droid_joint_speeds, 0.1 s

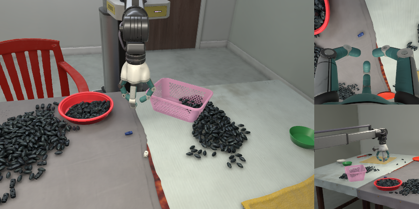R joints 20 248 250 0 -90 -50, 932 -321 141, 0 0 -100, 86 51 0, 29, tips 0 -23 133, 19 11 133, -19 11 133. Torso joints 627. Camera 1637 -589 613, -76 38 -53, 42 91 5

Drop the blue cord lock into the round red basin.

[0.00, 0.000, 0.000, 0.00, 0.00, 0.00, 0.80, 0.000, 0.000, 0.000, 0.000, 0.000, 0.000, 0.000, 0.000, 0.000, -0.100]
